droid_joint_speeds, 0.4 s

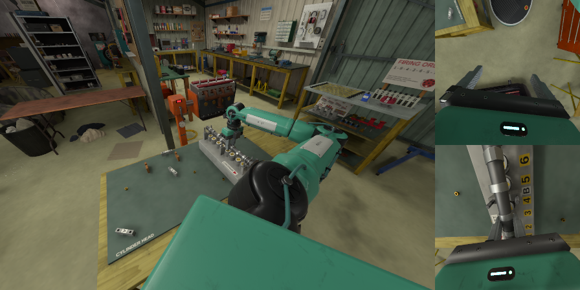R joints 110 119 -108 108 -95 90 21, 283 -678 157, 6 7 -100, -51 -86 -9, 24. L joints 160 55 -115 110 -43 110 -92, 378 295 574, -1 0 -100, -57 82 1, 110. Torso joints 720. Base. Head -66 38. Camera 89 -82 663, 32 -71 -62, -91 -41 0

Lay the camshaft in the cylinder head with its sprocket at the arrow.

[-0.01, 0.00, -0.05, -0.01, 0.00, -0.07, -0.02, 1.00, 0.00, 0.00, 0.00, 0.00, 0.00, 0.00, 0.00, 0.00, 0.000, 0.000, 0.000, 0.000, 0.00, 0.00]
